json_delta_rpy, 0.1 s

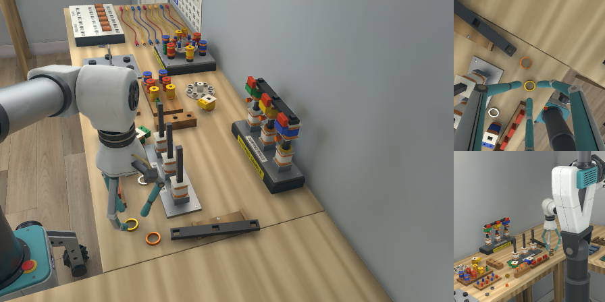R 364 -339 37, 0 0 -100, -99 13 0, 40, tips 0 -27 200, 23 13 199, -23 13 199. Base. Camera 285 -829 630, 39 65 -65, 89 -45 8

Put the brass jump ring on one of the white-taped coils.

{"arm": {"position": {"x": 0.0, "y": -0.2, "z": -7.6}, "rotation": {"roll": 0.0, "pitch": 0.0, "yaw": -0.2}}}
